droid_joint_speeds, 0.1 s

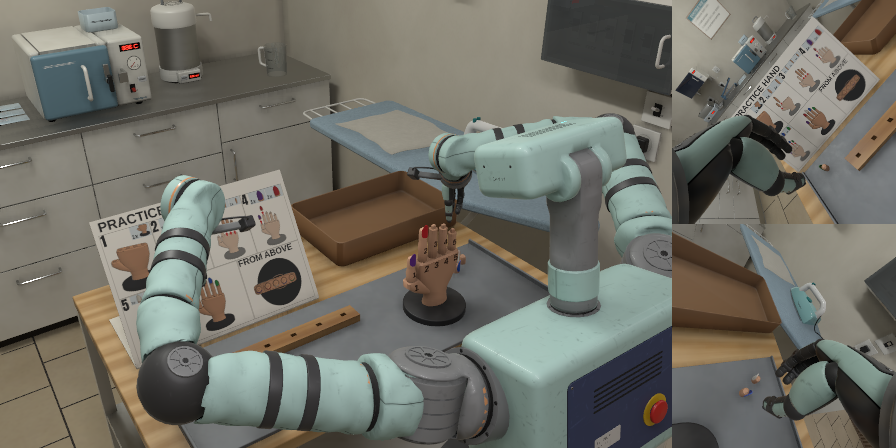R joints 116 63 -95 101 117 -116 152, 561 -228 187, 0 2 -100, 59 -81 -2, 28, tips 12 19 105, 18 59 105, 3 60 105. L joints 91 97 -58 104 117 -85 54, 524 362 271, 0 -1 -100, -100 8 0, 28, tips 12 -19 105, 17 -60 105, 4 -60 105. Torso joints 203. Base. Camera -397 649 881, 75 -45 -49, -53 -85 -3

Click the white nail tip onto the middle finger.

[-0.19, -0.35, -0.50, -0.85, 0.37, -0.05, 0.86, 0.66, 0.000, 0.000, 0.000, 0.000, 0.000, 0.000, 0.000, 0.000, 0.000, 0.00, 0.00, 0.00, 0.00, 0.00, 0.00, 0.00, 0.64, 0.000, 0.000, 0.000, 0.000, 0.000, 0.000, 0.000, 0.000, 0.000, 0.000, 0.000, 0.000, 0.00]
